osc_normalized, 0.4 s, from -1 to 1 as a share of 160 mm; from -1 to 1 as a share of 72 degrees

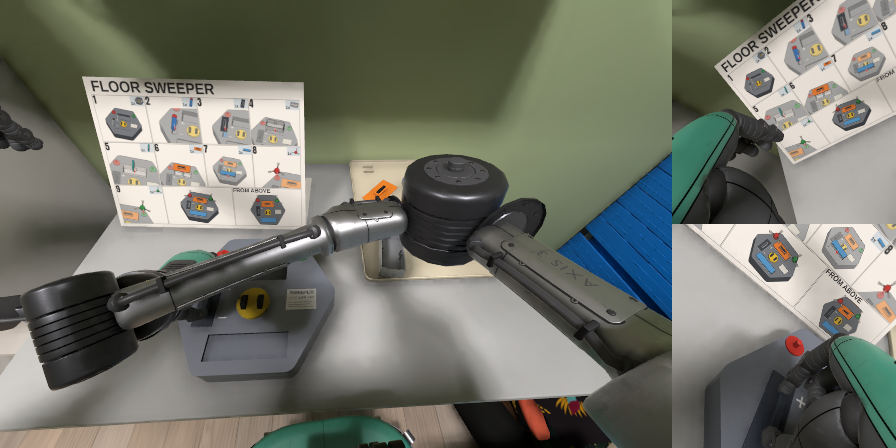R 367 168 63, 3 0 -100, 100 -9 3, 17, tips 14 26 123, 15 72 125, 7 45 63, -10 43 56, -22 42 51. L 418 314 285, 0 0 -100, -100 -1 0, 96, tips 15 12 123, 21 -106 124, 4 -106 125, -13 -107 122, -28 -104 102. Base. Head -7 37. Camera 168 -12 448, 66 -9 -75, -12 -99 2

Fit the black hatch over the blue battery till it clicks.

[0.002, 0.004, 0.107, -0.001, 0.004, 0.000, 0.95, 0.000, 0.000, 0.000, 0.000, 0.000, 0.000, 0.000, 0.000, 0.000, 0.000, 0.000, 0.000, 0.000, 0.000, 0.000, 0.000, 0.000, 0.000, 0.000, 0.000, 0.000, -1.00, 0.000, 0.000, 0.000, 0.000, 0.000, 0.000, 0.000, 0.000, 0.000, 0.000, 0.000, 0.000, 0.000, 0.000, 0.000, 0.000, 0.000, 0.000, 0.000, 0.000]
